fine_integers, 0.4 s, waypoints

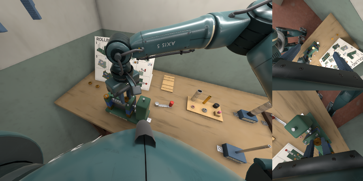R 336 66 164, 0 1 -100, -73 68 1, 24. L 357 301 428, 0 0 -100, 98 18 0, 110. Base. Head 4 48. Camera 108 6 473, 67 5 -74, 7 -100 0
33616,6552,16413,-12506,28757,145,2413,35709,30075,42808,-20113,-24075,7,11000,0,0,0,682,8390

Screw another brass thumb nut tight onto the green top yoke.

32907,5789,14934,-12500,28759,141,1312,35717,30061,42794,-20112,-24073,3,11000,-3,11,2,678,8368
